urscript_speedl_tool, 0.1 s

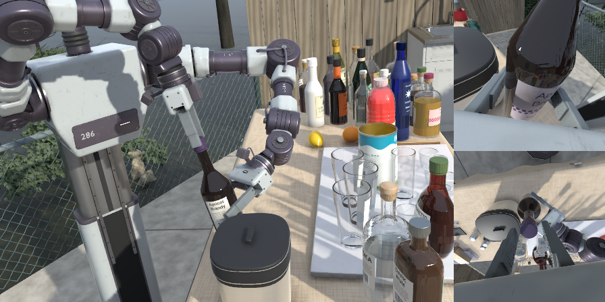R -112 348 906, 20 98 -5, 6 3 100, 46. L -89 526 890, -72 39 -57, -56 15 81, 74. Camera 678, -5 39 92, 99 13 0

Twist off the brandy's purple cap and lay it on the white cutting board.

speedl(in_tool([0.000, 0.000, 0.000, 0.00, 0.00, 0.00]), a=5) # right
rq_move(143) # right
speedl(in_tool([0.000, 0.000, 0.000, 0.00, 0.00, 0.00]), a=5) # left
rq_move(97) # left
